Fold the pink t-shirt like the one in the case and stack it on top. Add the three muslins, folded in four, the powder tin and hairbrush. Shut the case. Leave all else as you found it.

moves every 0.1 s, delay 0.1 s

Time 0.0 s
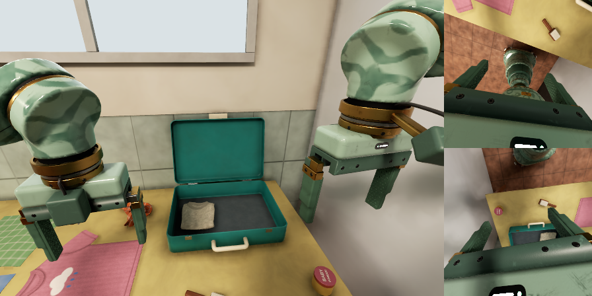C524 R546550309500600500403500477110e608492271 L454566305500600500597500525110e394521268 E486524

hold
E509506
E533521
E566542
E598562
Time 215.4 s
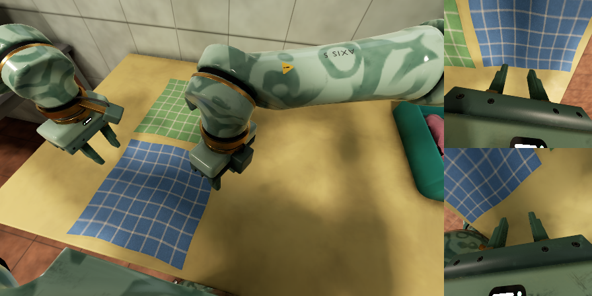C555 R502591297500600500562501578041e573526290 L436594312500600500460500409038e372534280 E515555

R479516493500483501500 L489514492500493500500
R479517493501483500500 L490513492500493500500
R479518492501482500500 L491514491500493500500
R481516493500484501500 L492514492500494500500
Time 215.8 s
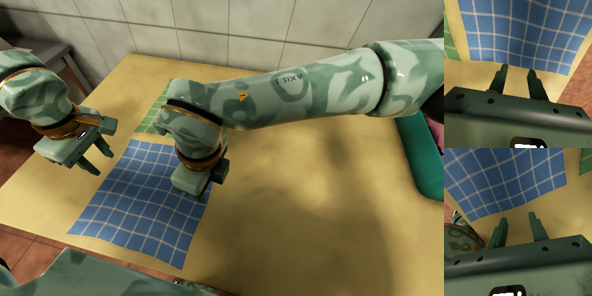C555 R491599293500600500536500593041e560530292 L431601308500600500471500404038e369537272 E515555

R489510495500490501500 L495508495500496500500
R497502498
hold
R500499500
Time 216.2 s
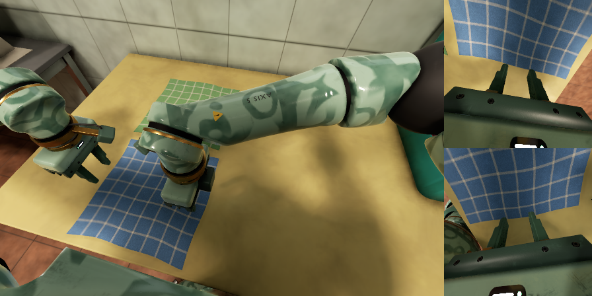C555 R487603292499600500524500597041e557532292 L429604307500600500476500403038e368537270 E515555

R500501500 L500501500
R501509500 L501508500
R503516501 L501516500
R503517502 L501517501
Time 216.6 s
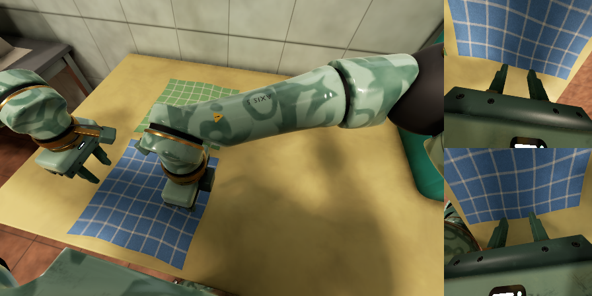C555 R487605292499600500525500597041e558533292 L429606307500600500476500403038e368537271 E515555

R502515502 L501515501
R502512500 L501512500
R501510499 L501509499
R500508500 L500507499
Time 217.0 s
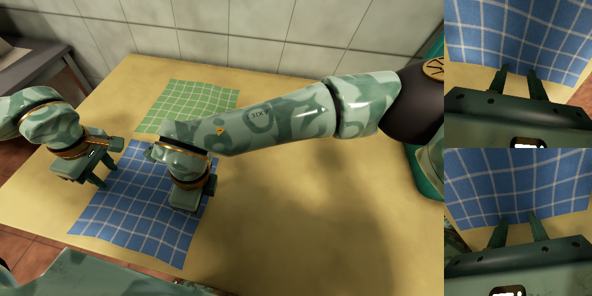C555 R488612293499600500525501597041e558537292 L430613307500600500476499403038e369538274 E515555

R500506500 L500506500
R500504499 L500505500
R500503499 L500503500
R500502499500500500497
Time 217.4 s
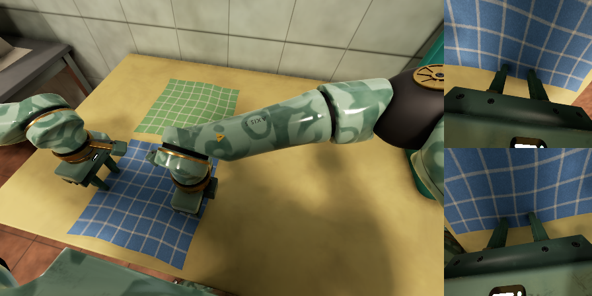C555 R488615293499600500525500597041e558539292 L430616307500600500476500403038e370538274 E515555

R500502500499500500509
hold
R500502499500500500500
hold
